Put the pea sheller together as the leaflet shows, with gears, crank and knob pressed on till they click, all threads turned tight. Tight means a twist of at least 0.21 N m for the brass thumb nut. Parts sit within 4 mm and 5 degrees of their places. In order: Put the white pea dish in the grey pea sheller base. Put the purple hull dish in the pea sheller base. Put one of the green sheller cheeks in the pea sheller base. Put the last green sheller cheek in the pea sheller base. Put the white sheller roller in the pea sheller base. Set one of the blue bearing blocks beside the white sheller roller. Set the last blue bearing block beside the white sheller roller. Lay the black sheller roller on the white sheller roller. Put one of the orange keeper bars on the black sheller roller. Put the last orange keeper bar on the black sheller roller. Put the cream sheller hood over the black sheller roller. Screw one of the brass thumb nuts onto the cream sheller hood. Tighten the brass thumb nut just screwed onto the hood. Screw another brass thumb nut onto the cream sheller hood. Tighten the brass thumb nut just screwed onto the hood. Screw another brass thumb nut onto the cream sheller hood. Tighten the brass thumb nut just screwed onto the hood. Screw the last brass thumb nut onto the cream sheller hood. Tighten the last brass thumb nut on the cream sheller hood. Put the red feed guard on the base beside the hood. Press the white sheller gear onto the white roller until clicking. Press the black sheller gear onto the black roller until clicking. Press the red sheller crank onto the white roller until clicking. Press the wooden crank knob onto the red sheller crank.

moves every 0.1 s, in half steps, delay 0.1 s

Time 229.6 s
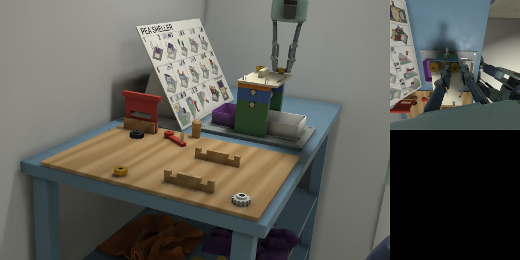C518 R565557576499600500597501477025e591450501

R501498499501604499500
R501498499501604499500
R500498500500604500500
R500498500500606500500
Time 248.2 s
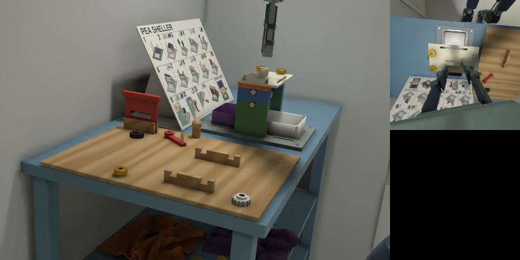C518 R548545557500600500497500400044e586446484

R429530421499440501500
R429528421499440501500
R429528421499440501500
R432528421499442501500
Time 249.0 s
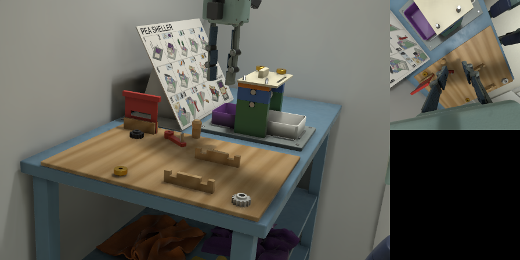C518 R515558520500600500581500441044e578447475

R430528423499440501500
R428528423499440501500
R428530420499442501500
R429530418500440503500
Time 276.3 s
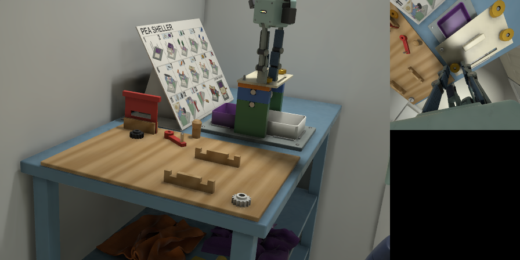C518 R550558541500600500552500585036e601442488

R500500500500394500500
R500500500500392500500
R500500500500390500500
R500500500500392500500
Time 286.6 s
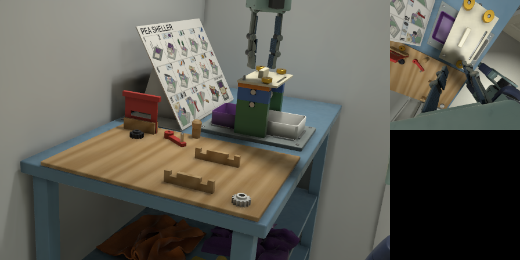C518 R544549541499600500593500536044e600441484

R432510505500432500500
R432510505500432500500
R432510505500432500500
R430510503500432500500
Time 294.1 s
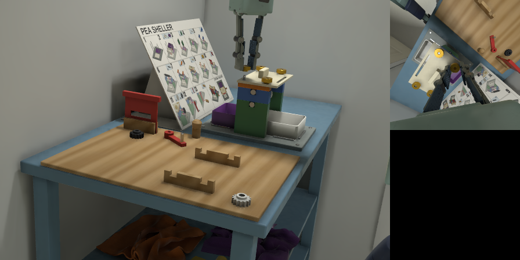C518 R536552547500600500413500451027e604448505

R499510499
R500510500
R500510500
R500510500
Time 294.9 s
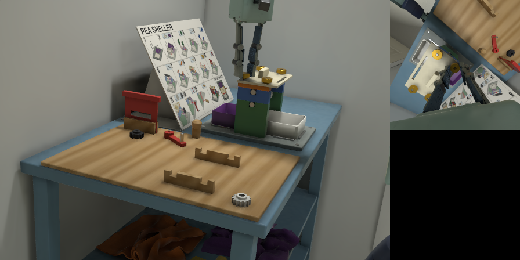C518 R536557547500600501413500451027e604449507

R500500500
hold
hold
hold
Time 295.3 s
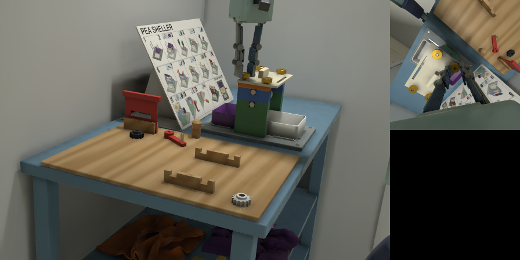C518 R536557547500600501413500451027e604449506

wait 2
R497500500500510500500
R497500500500526500500
R499500499500560500500
R499502499501592501500
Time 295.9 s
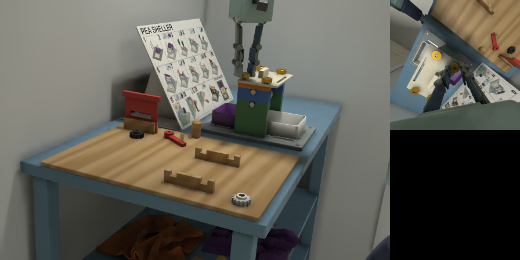C518 R536557547500600501409500459027e603449506

R499502499501604501500
R497502500500606500500
R497502500499606501500
R499502499500608503500
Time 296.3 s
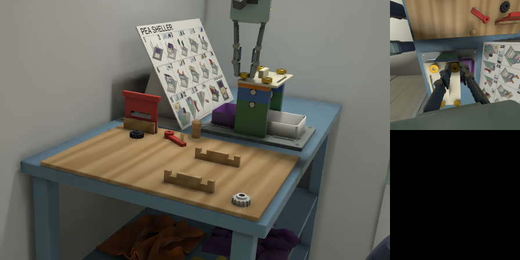C518 R536557547500600501409500541027e599447501

R499502499501606501500
R497502500501608501500
R497502500500606503500
R497502500501606501500
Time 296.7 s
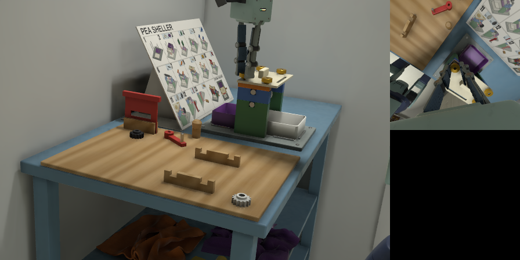C518 R536557547500600501467499595027e596447498

R497502500501608501500
R497502500501606501500
R497502500501606501500
R497500500501608501500
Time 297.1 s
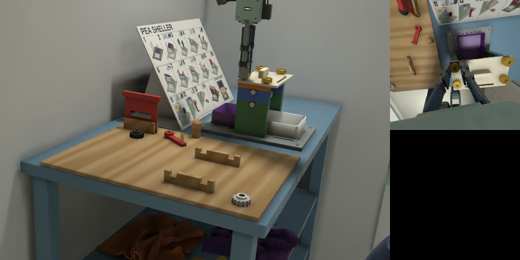C518 R536557547500600500546500589027e593446495

R499500501501610501500
R499500501501610501500e495498491
R499500501501608501500
R499500501501606501500
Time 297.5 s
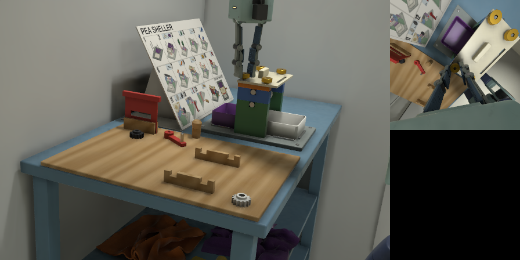C518 R536557547500600500596500527027e591446493

R499500501501610501500
R499500501501608501500
R500500500501608501500
R500500500501608501500
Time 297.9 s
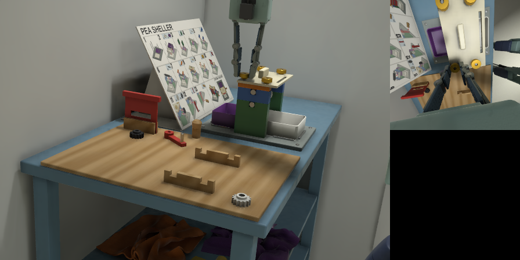C518 R536557547500600500585500448027e588446491

R500500500503606503500
R500500500504608502500
R500500500503606503500
R500500500503606503500
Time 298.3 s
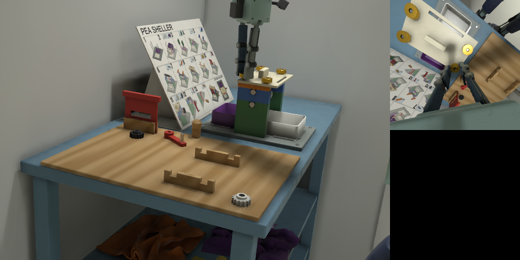C518 R536557547500600500521500402027e586447488

R500500500503606500500
R499500501503604500500e489502491
R499500501503588500500
R500500500503566500500
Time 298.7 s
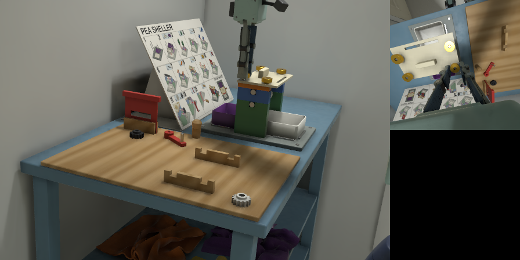C518 R536557547499600501446500416027e583447485

R500500500503536500500
hold
R499498501500502500500
hold
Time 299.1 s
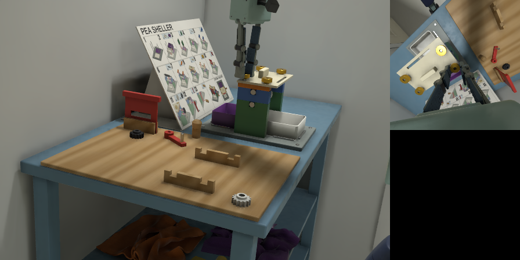C518 R536557547499600501428501430027e583447485

hold
R500500500500490500510
R500500500500474500509
R500500500499442499500
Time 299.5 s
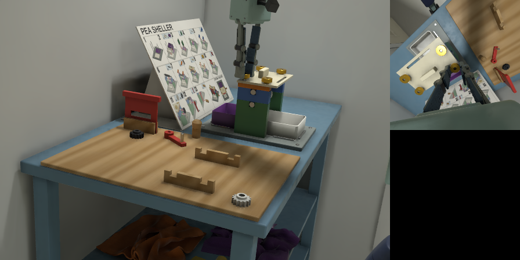C518 R536557547499600501430500428027e583447485

R499500501499410499500
R500500500499396499500
R500500500500392500500
R500500500500394500500
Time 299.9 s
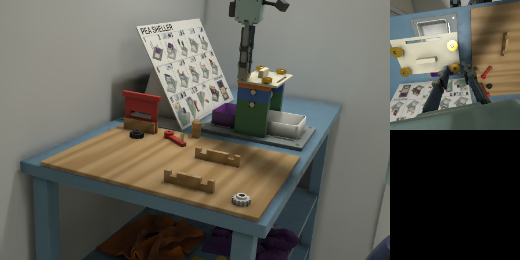C518 R536557547500600501492501400036e586447488

R500500500500392497500
R500500500500394497500
R499500499499394499500
R500500500500392500500
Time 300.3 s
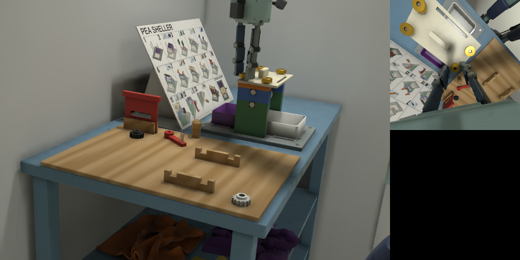C518 R536557547500600501567501426036e588446490

R500500500500392500500
R501500499499392499500
R501500499499392499500
R501502501499392499500
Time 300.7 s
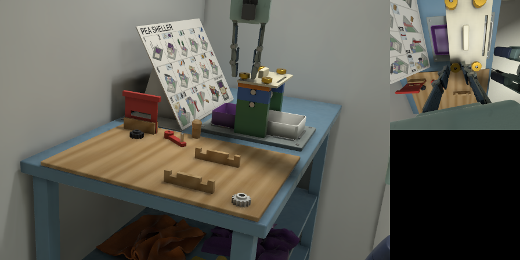C518 R536557547499600501599501488036e590446492

R500500500499392499500
R500500500499390499500
R500500500500392500500
R500500500500392500500
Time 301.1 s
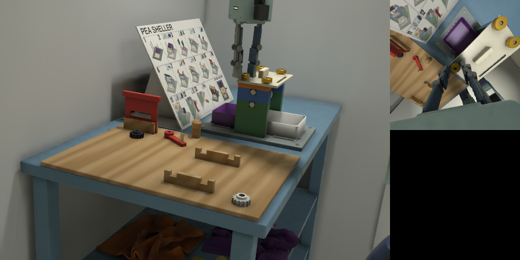C518 R536557547500600500577500564036e592446495

R500500500500392500500
R500500500501394499500
R500500500501394499500e516504518
R500500500499392499500
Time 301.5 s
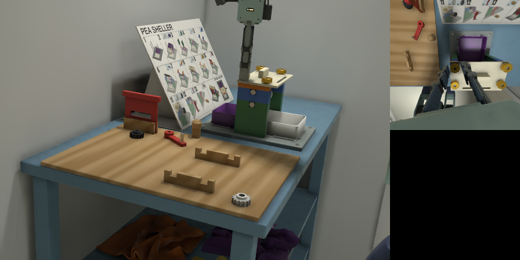C518 R536557547500600501495499600036e596447498

R501500501499392499500
R499500499500392500500
R499502499500394500500
R500502500500392500500
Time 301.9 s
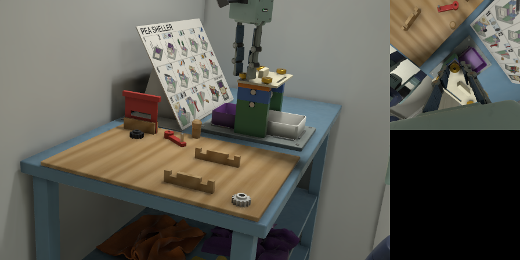C518 R536557547500600501431499572036e598447501

R501500501500392500500
R500500500501392499500
R500500500501396499500
R500500500499412499500
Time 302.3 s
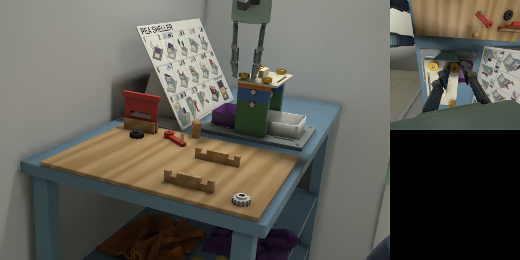C518 R536557547499600501401500489036e602448505

R500500500499436499464
R500500500500476500500
R500500500500514500500
R500500500500554500500
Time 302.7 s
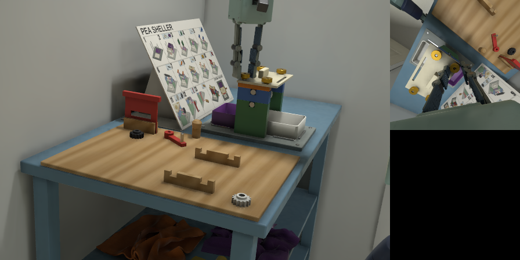C518 R536557547500600501411500454030e603449506

R499500499501588501500
R499500499501604501500
R499500499499602501500
R497500500499602501500
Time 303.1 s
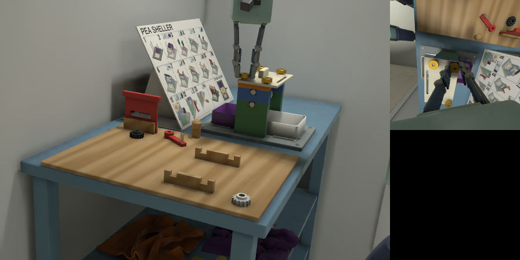C518 R536557547500600501402500519026e600448502

R499500499501604501500
R499500499501604501500
R497500500500602500500
R499500501500604500500
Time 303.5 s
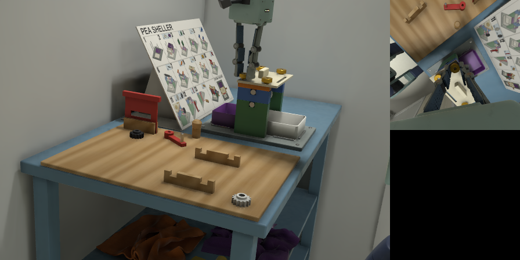C518 R536557547500600501443499582026e597447499

R500500500501606501500
R500500500501606501500
R500500500501606501500
R500500500501602501500
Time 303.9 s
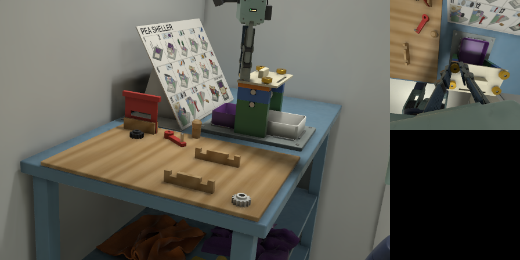C518 R536557547500600501510499599025e595447497

R500500500501604501500e495498491
R500500500501604501500
R500500500501604501500
R499498499501604501500
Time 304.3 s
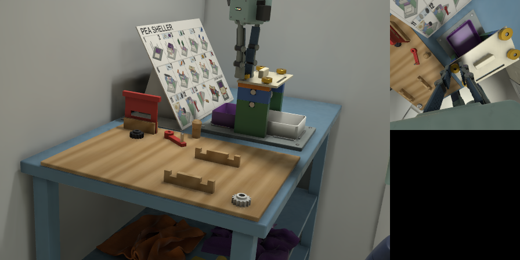C518 R536558547500600501583500556025e592446494

R499498499501606501500
R499498499501602501500
R499498499501602501500
R499498499500604503500
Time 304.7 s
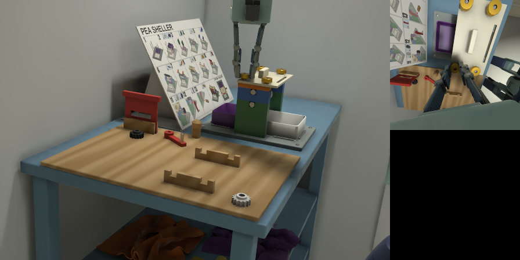C518 R536558547500600501600500490025e590446492

R499498499500604503500
R499498499503602503500
R499498499503602503500
R497498500501604501500
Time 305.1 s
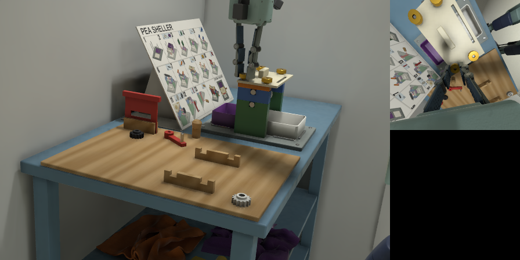C518 R536558547500600500555500417025e587447489

R497498500501602501500
R497498500501602501500e495498491
R497498500503604503500
R497498500503602503500
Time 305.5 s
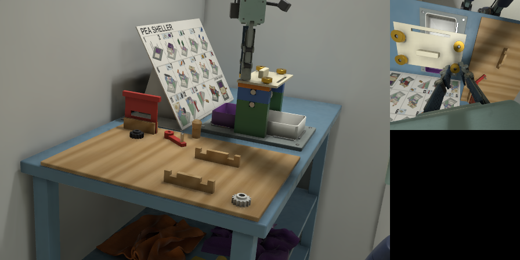C518 R536558547500600500490500401025e585447487

R497498500501600501500
R497498500501578501500e478506479
R499498501503552500500e458512460
R499498501503538500500e442520447
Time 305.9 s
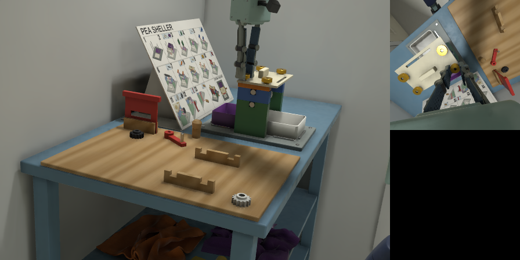C518 R536558547500600500428500430025e581448484

R499496501503524500500e457516461
hold
hold
R497496503501490499511e495502494
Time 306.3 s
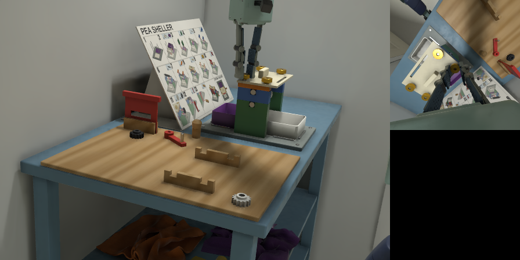C518 R536558547500600500416500445025e573451477

R497496503501474499500e492504491
R499496501501442499500
R501500499500412500500
R503500500499398499500
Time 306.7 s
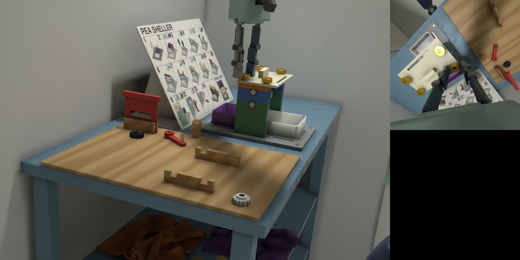C518 R535558547500600501431500428036e573451476

R503502500500396497500
R499502501500396497500
R500500500499398499500
R500500500499394499500
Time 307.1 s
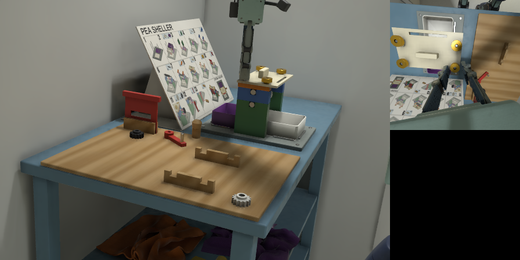C518 R536558547500600501510501401036e578448481

R500500500500396500500
R500500500500398500500
R500500500499396499500
R500500500499396499500
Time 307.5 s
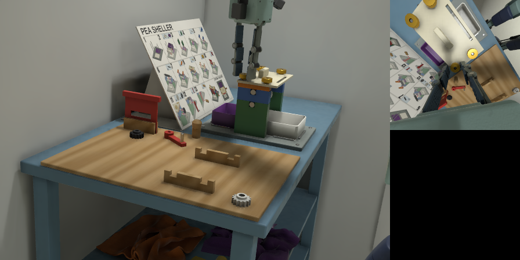C518 R536558547499600501578501438036e582447485

R500500500499396499500
R500500500499396499500
R500502500499396499500
R500502500500396500500
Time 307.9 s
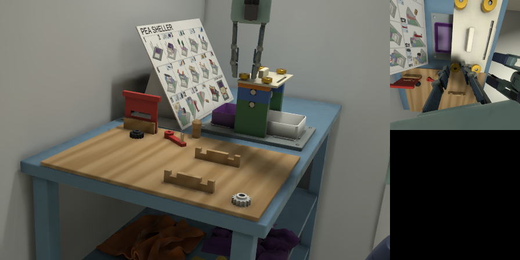C518 R536557547500600501600500501036e585447487

R500500500500396500500
R501498499500398497500
R500500500499398499500
R500500500499398499500
